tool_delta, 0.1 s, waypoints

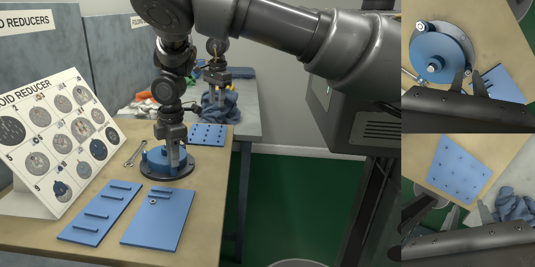R 60 339 990, 0 100 0, -59 0 81, 42. L -77 396 659, 0 100 0, 44 0 -90, 21. Base. Camera 1306, 0 43 90, 100 0 0

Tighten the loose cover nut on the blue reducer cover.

R500500500500500500501 L500500500500500387500 B500500500
